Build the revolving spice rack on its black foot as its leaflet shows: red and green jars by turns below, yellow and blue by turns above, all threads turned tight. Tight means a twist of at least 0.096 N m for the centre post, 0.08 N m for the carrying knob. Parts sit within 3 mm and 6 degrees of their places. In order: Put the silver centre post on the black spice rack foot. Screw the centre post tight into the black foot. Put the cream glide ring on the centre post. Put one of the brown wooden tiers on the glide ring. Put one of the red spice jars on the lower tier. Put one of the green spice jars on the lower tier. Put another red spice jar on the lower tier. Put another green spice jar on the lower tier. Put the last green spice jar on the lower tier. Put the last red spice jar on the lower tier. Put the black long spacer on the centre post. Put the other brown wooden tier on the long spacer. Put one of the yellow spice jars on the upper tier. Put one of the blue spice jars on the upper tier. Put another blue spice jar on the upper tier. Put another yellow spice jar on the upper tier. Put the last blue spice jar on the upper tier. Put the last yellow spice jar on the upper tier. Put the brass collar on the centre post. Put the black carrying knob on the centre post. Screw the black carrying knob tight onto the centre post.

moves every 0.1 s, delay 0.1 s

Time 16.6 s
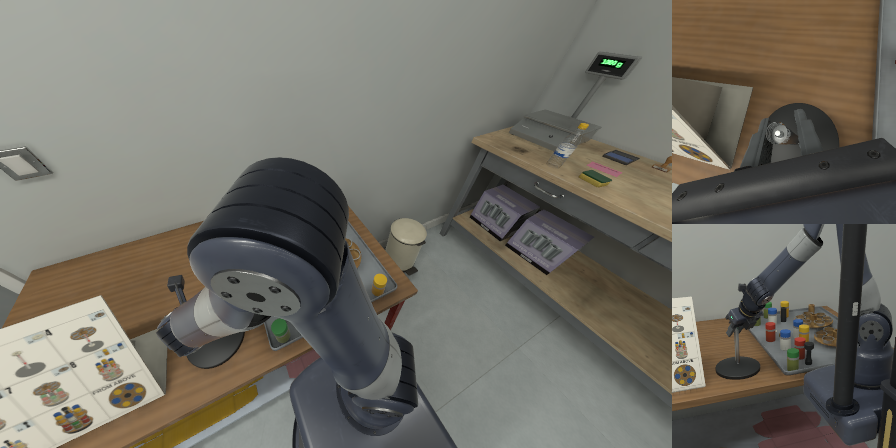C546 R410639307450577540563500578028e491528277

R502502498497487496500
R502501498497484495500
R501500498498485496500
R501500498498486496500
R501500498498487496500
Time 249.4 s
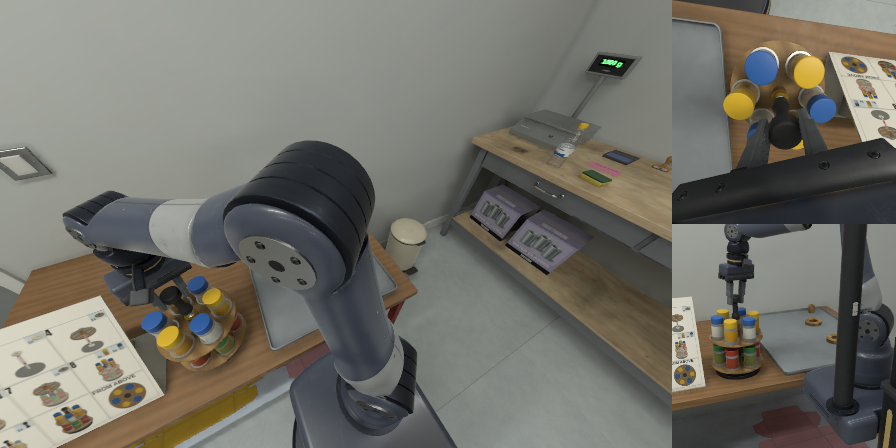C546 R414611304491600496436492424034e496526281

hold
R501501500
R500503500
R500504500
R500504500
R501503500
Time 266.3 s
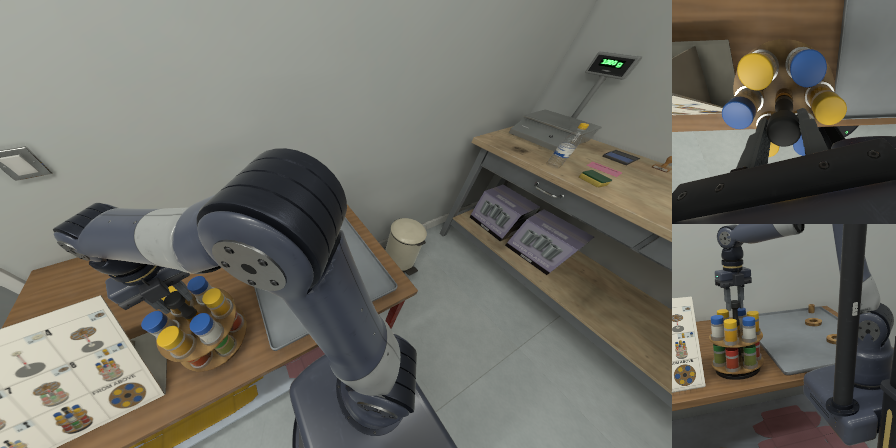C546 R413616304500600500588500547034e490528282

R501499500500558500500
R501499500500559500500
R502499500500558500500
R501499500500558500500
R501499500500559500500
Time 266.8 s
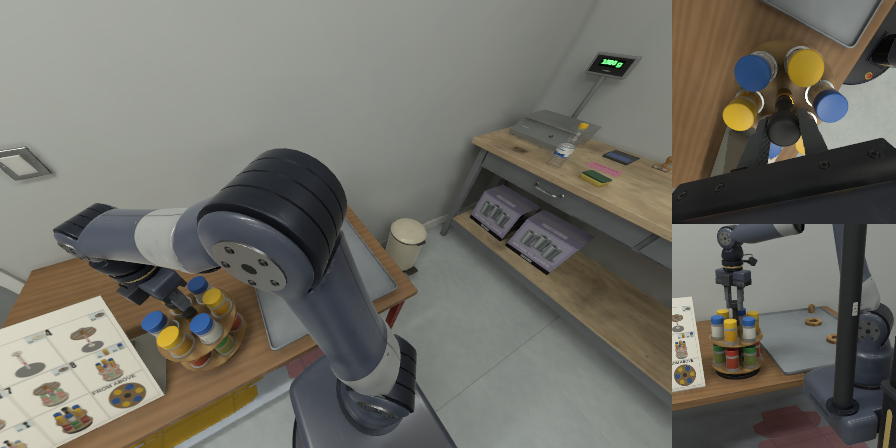C546 R413616304500600500582500443034e490528282

R501499500500557500500
R501499500500551500500
R501499500500541500510
R501499500500525500509
hold
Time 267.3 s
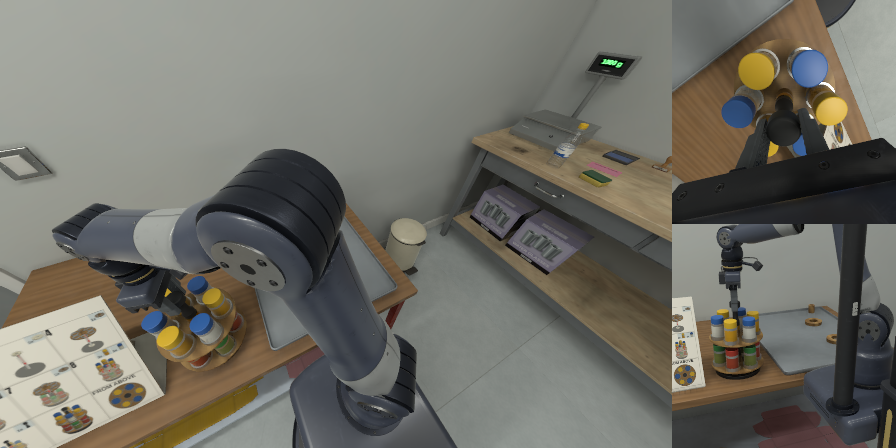C546 R413616304500600500514500401043e490528282

R502500500
R502500500500497501500
R502499500500483501500
R501499501500466500500
R501499501500453499500
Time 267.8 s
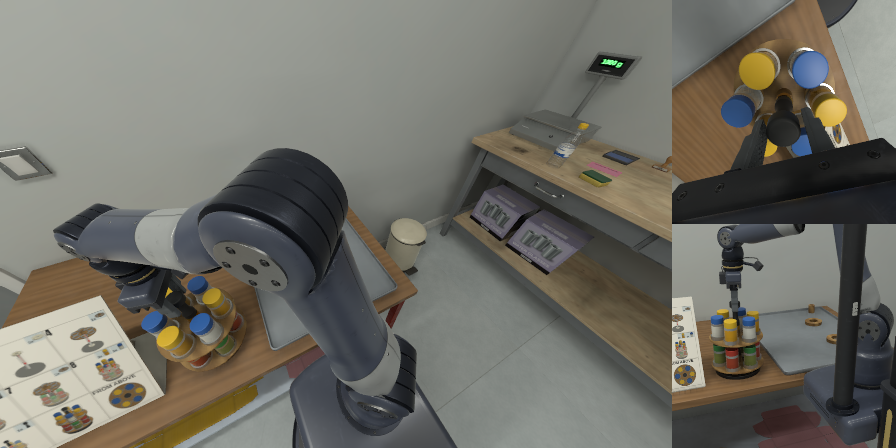C546 R413616304500600500537500407043e490528282

R501500500500445500500
R501500500500441500500
R502499500500442500500
R501499500500442500500
R501499500500441500500
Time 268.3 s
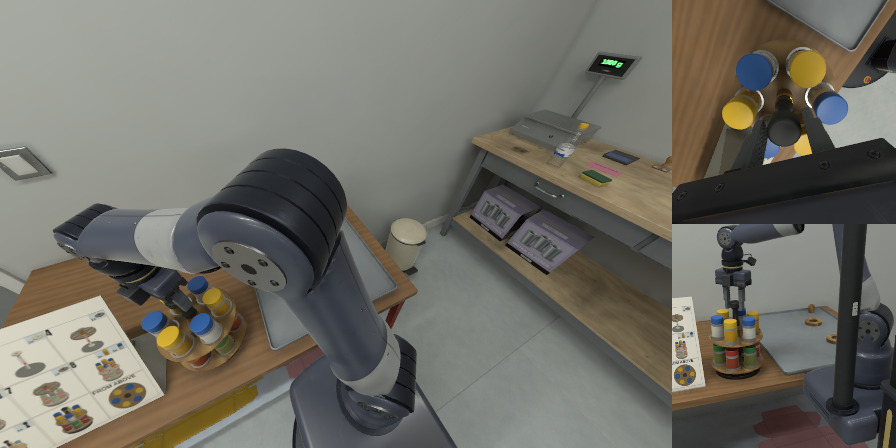C546 R413616304500600500599500488043e490528282

R501499500500441500500
R502499500500442500500
R502500500500441500500
R501500500500441499500
R501499501500441499500
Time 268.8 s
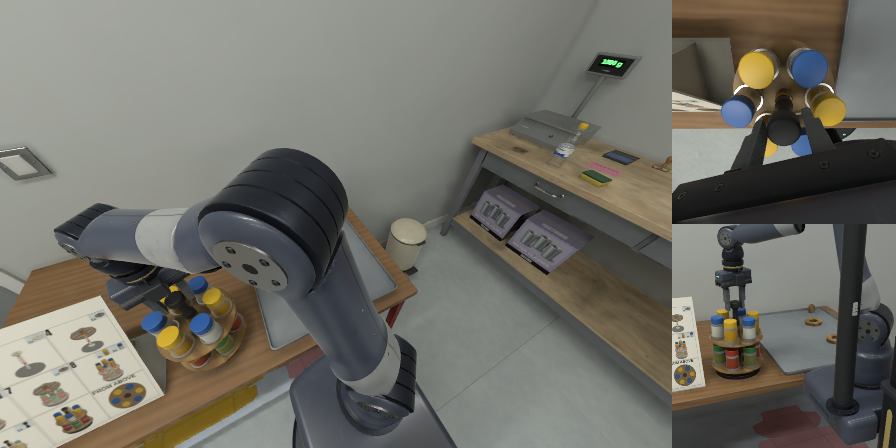C546 R413616304500600500556500583043e490528282

R501499501500441500500
R501499500500440500500
R501499500500442500500
R501500500500442500500
R502500500500442500500
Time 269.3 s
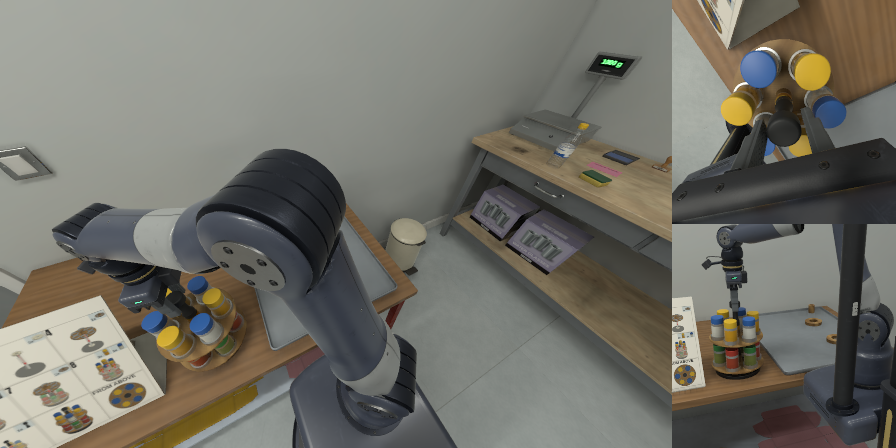C546 R413616304500600500451500587043e490528282

R502499500500442500500
R501499500500442500500
R501499500500442500500
R501499500500441500500
R501499500500442500500
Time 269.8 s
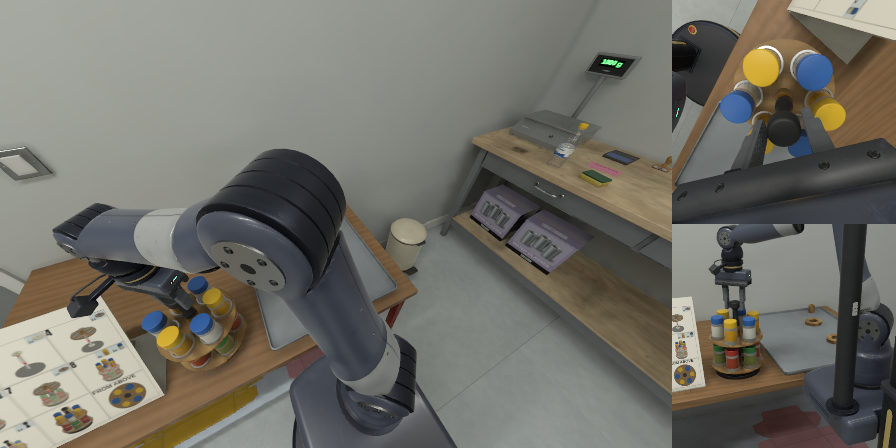C546 R413616304500600500400500497043e490528282

R501500500500442500500
R501500500500449500500
R502499501500457500485
R502499501500475500500
hold
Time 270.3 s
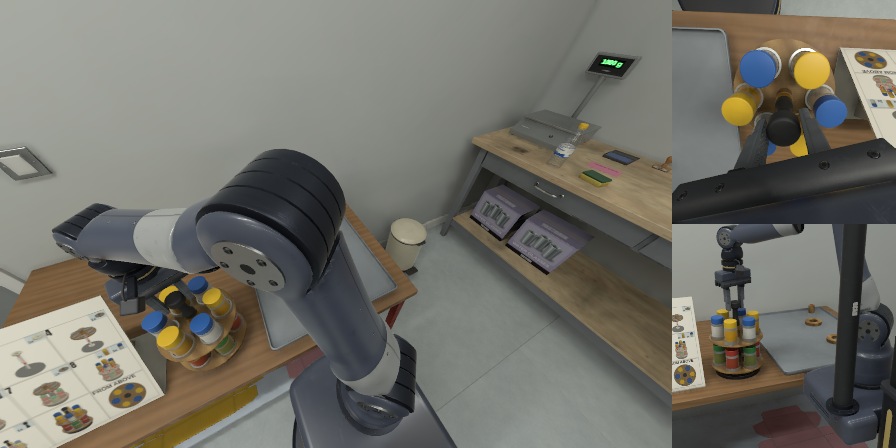C546 R413616304500600500435500424035e490528282

hold
hold
hold
R501499500500517501490
R501499500500535501500
R501500500500548500500
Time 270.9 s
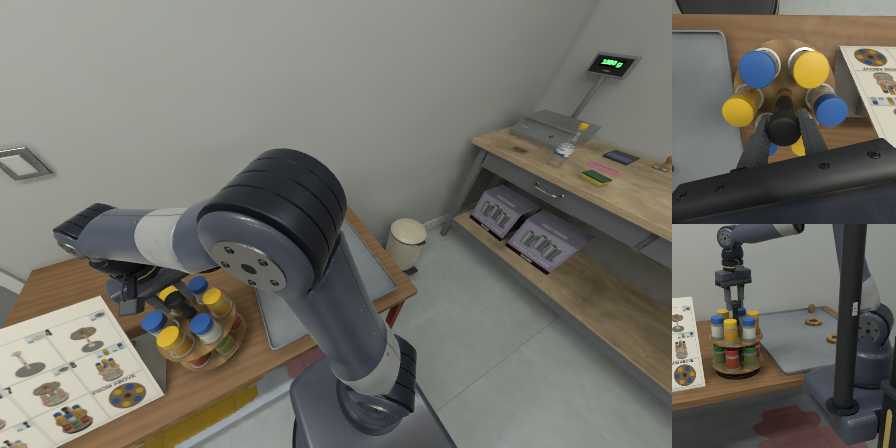C546 R413616304500600500418500442034e490528282

R501500500500555500500
R501500500500558501500
R501500500500559501500
R501500500500559501500
R501500500500558501500
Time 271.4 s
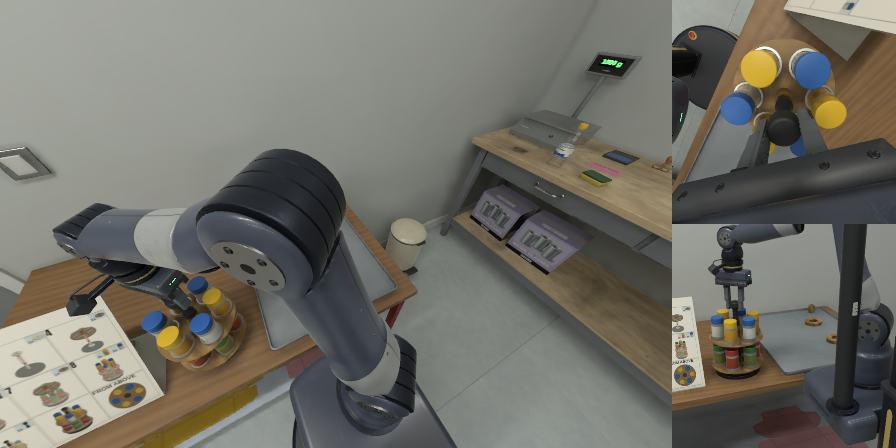C546 R413616304500600500410500543034e490528282

R501500500500559501500
R501500500501558500500
R501500500501559500500
R501500501501558501500
R501500501501559501500
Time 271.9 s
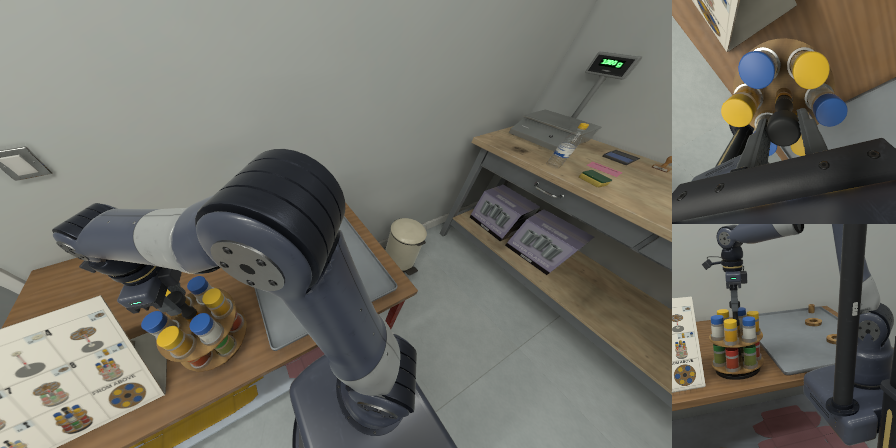C546 R413616304500600499497501600034e490528282

R501500500501560501500
R501500500501559500500
R501500500500558500500
R501500500500559500500
R501500500500558500500
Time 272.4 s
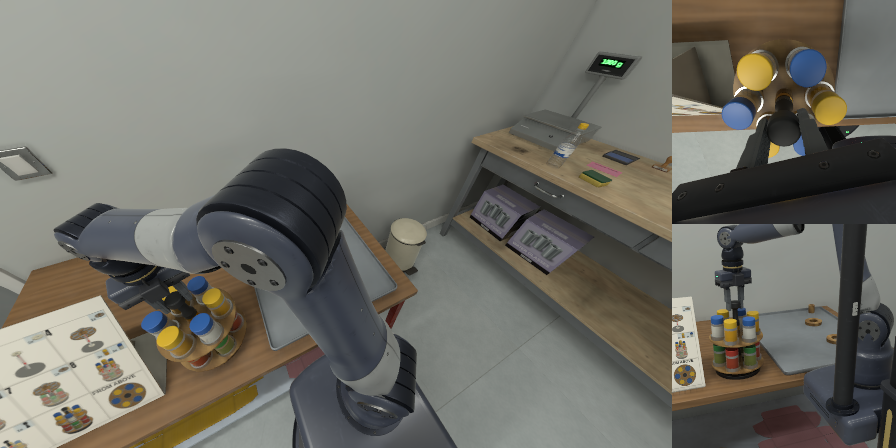C546 R413616304500600500589500547034e490528282

R501500500500558500500
R501500500500558500500
R501500500500558500500
R501500500500559500500
R501500500500558500500
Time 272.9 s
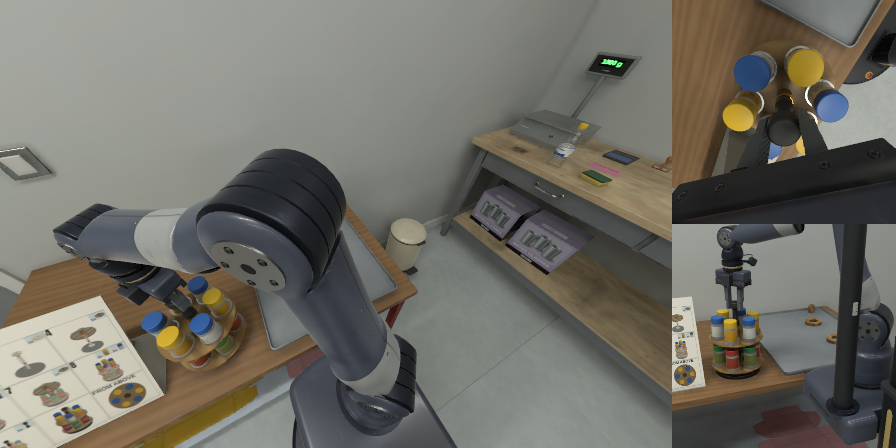C546 R413616304500600500588500452034e490528282

R501500500500558500500
R501500500500551500500
R501500500500541500510
R501500500500524500509
hold
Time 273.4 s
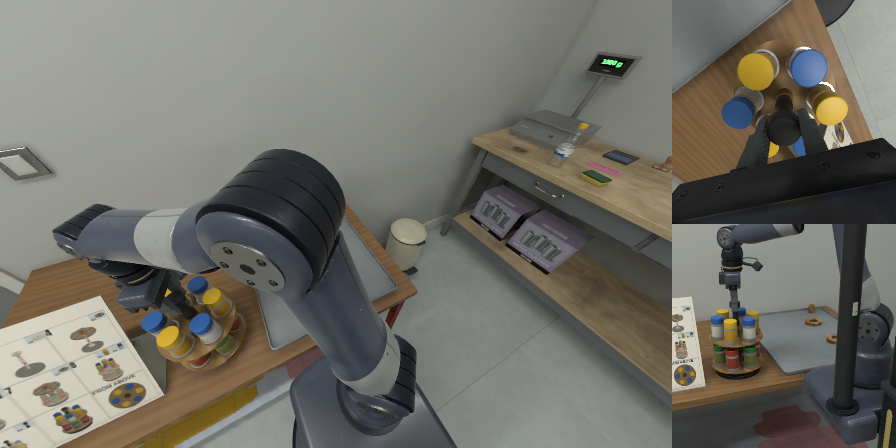C546 R413616304500600500514500401043e490529282

hold
R502499500500497501500
R502499500500483501500
R501499501500467500500
R501499501500454500500
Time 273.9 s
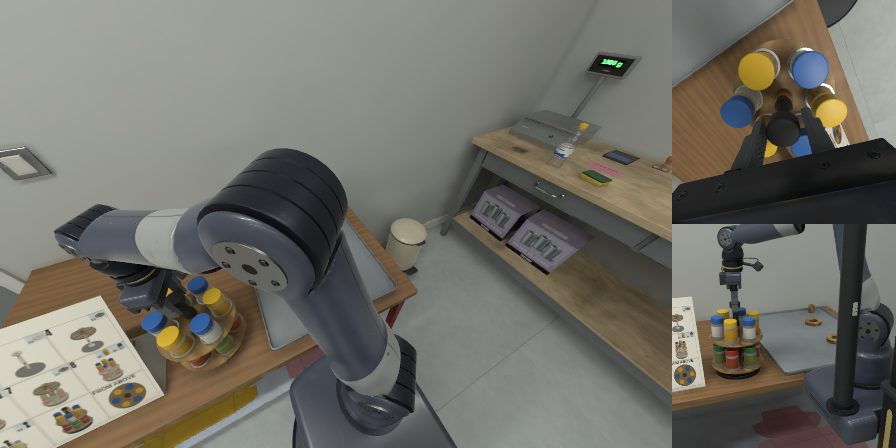C546 R413616304500600500537500407043e490528282

R501499500500445500500
R501499500500443500500
R501500500500441500500
R502500500500443500500
R502499500500441500500
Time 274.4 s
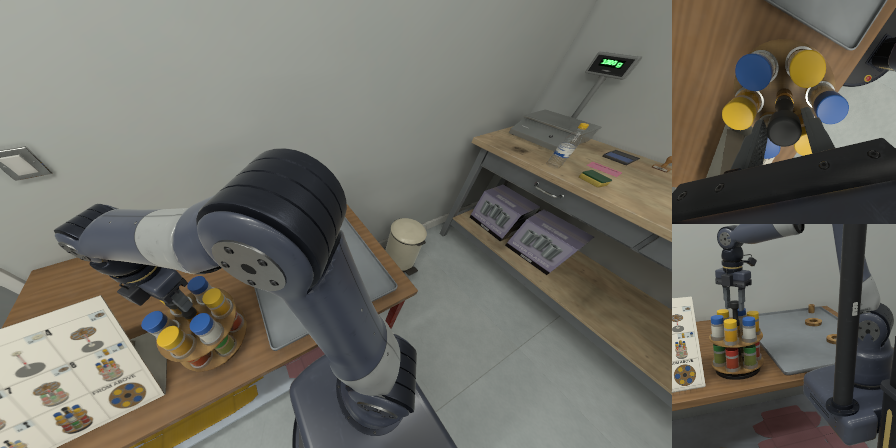C546 R413616304500600500599500487043e490528282

R501499500500443500500
R501499500500442500500
R501499500500442500500
R501499501500442500500
R501500501501442500500
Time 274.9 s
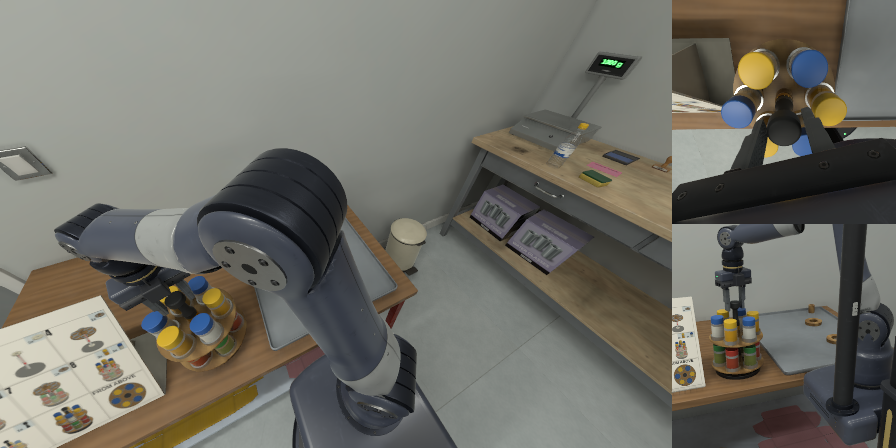C546 R413616304500600500566501575043e490528282

R501500500501443500500
R501499500500443499500
R501499500500441499500
R502500500500443500500
R502499500500443500500
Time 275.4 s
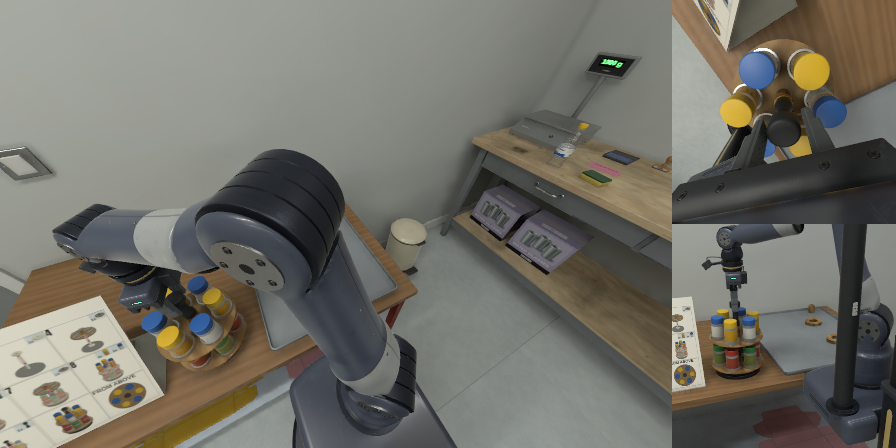C546 R413616304500600500455500589043e490528282

R501499500500441500500
R501499500500442500500
R502500500500450500500
R502499501500459500485
R501499501500476500500
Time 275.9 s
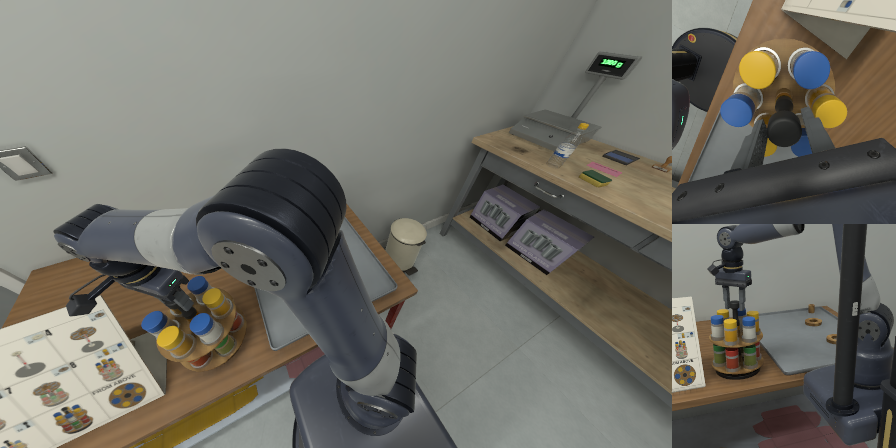C546 R413616304500600500401500512040e490528282

hold
hold
hold
hold
R501500500500516500490
R501500500500534500500
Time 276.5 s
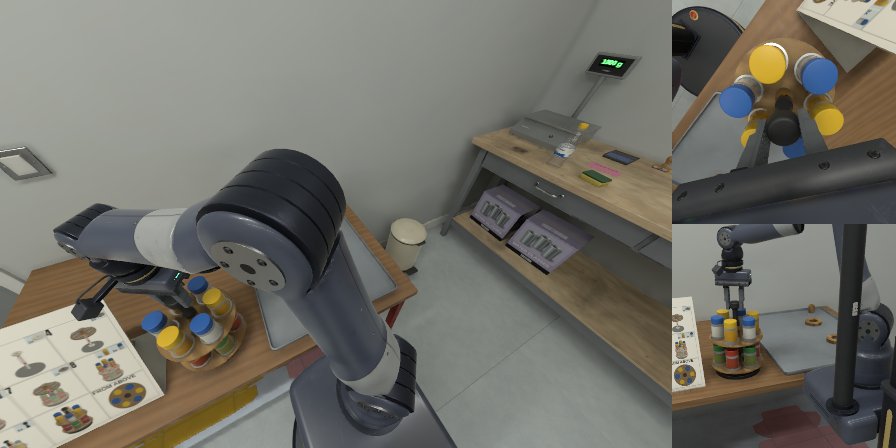C546 R413616304500600500401500514034e490529282

R501500500500546501500
R501500500500552501500
R501500500500555501500
R501500500500556501500
R501500500500556501500
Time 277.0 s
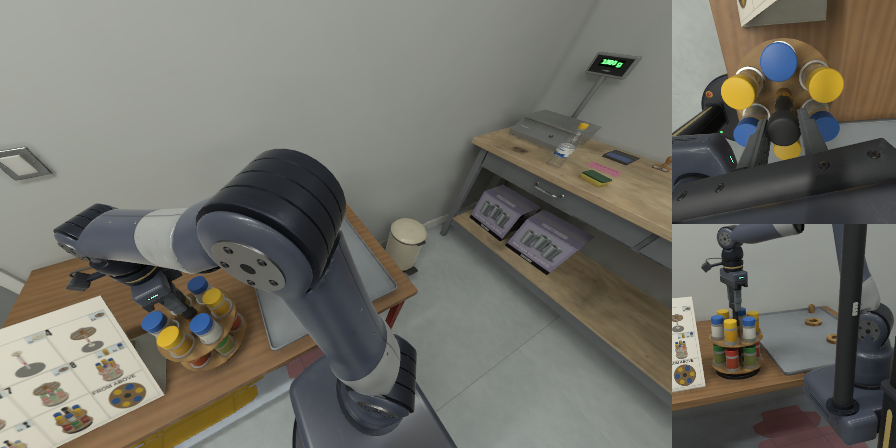C546 R413616304500600500456500590034e490528282

R501500500500555500500
R501500500500556500500
R501500500501557501500
R501500500501557501500
R501500501500555500500
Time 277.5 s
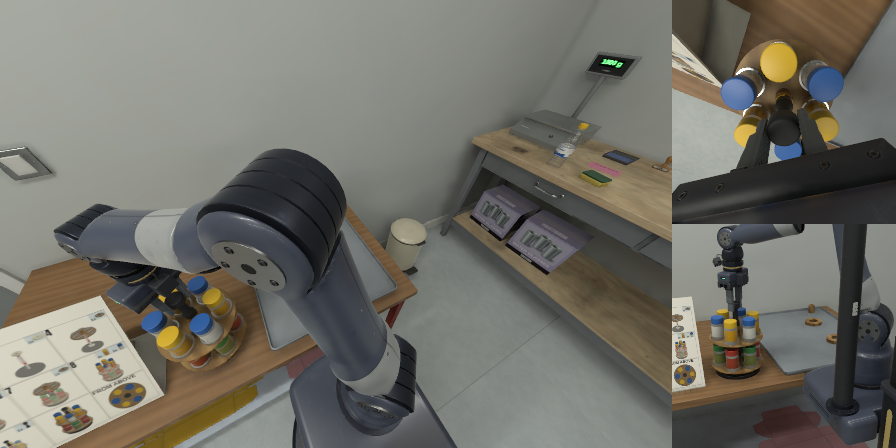C546 R413616304500600500556500583034e490528282

R501500501500555500500
R501500500500555500500
R501500500500555500500
R501500500500554500500
R501500500500549500500
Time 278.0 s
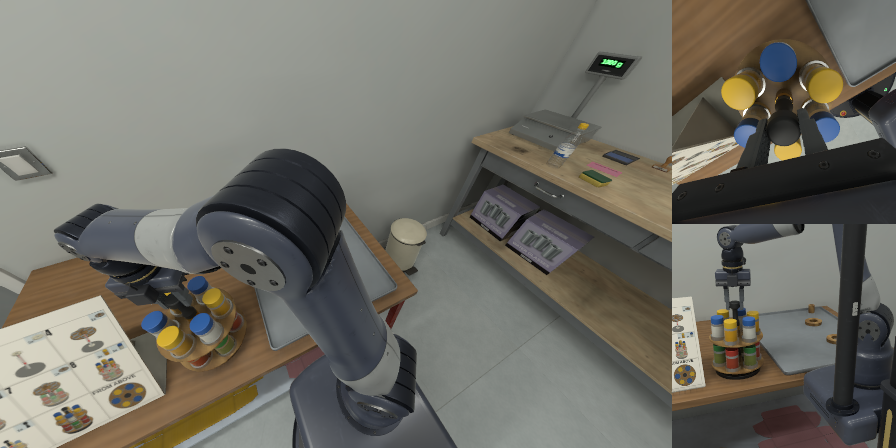C546 R413616304500600500600500505034e490528282

R501500500500542500500
R501500501500532500500
R501500501500523500500
R502500500500520500500
R502500500500518500500
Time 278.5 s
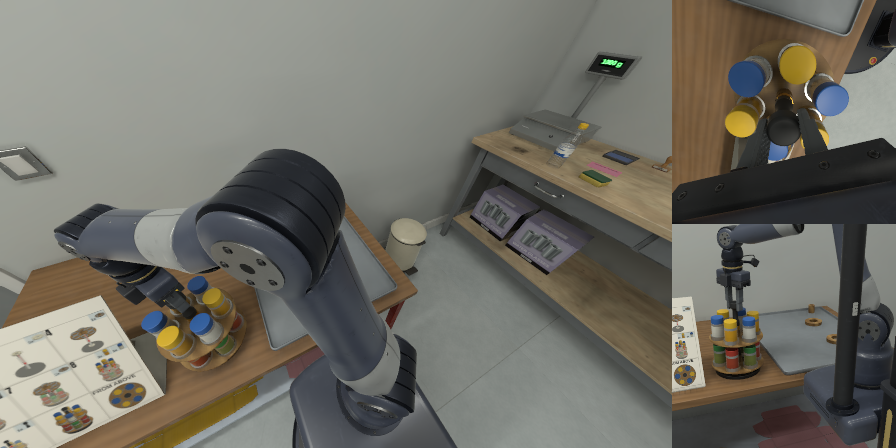C546 R413616304500600500581500442034e490528282

R501500500500513500500
R501500500500509500500
R501500500500507500500
R501499500500500500500
hold
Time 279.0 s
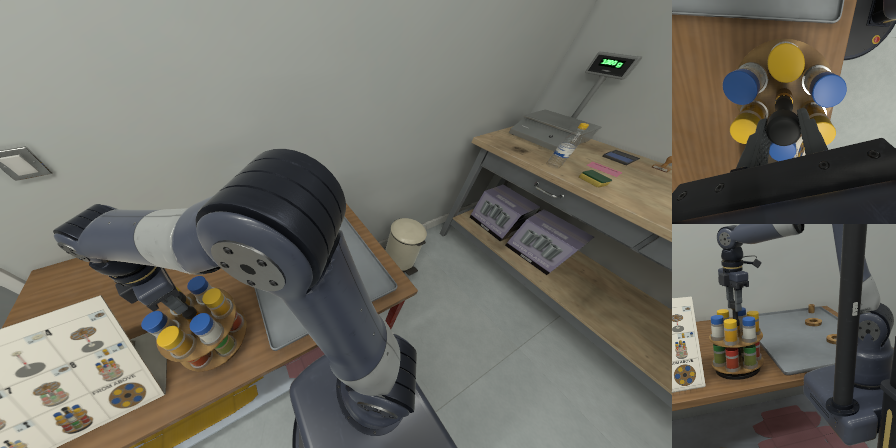C546 R413616304500600500573500431034e490528282

hold
hold
hold
R501499500500499500516
hold
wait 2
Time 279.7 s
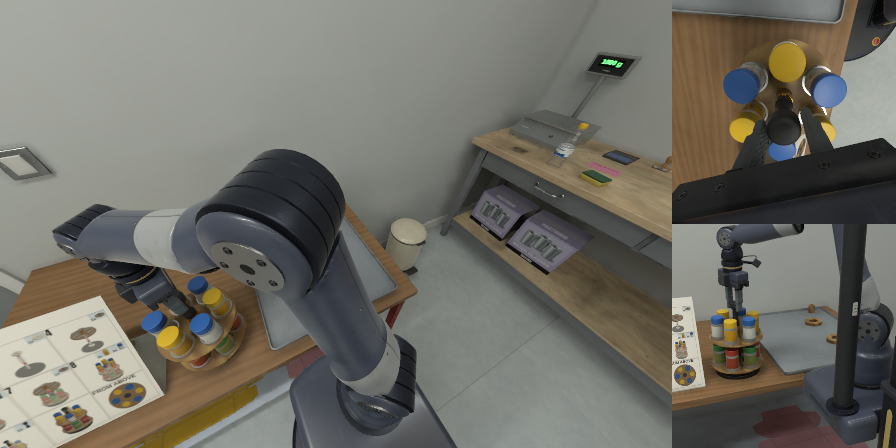C546 R413616304500600500574500432050e490529282

hold
hold
R502489501
R502478501
R502470500
R503470499
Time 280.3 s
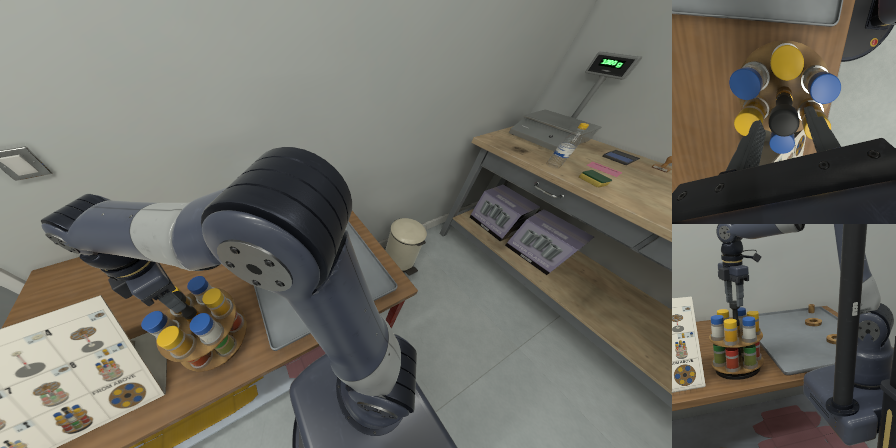C546 R413608304500600500574500432050e492528281

R510473497
R520478494
R533483491
R542490488
R547494487
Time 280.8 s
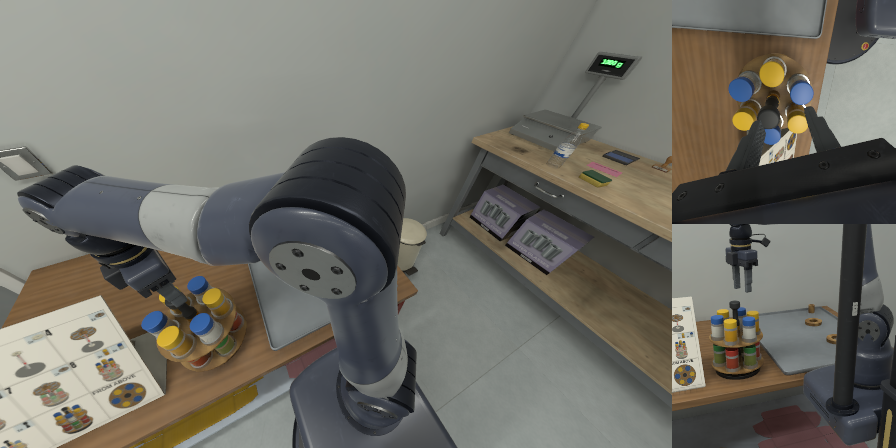C546 R426598301500600500574500432050e506523277

R546496487
R546497487
R543497488500500500540
R535498490
R525498493
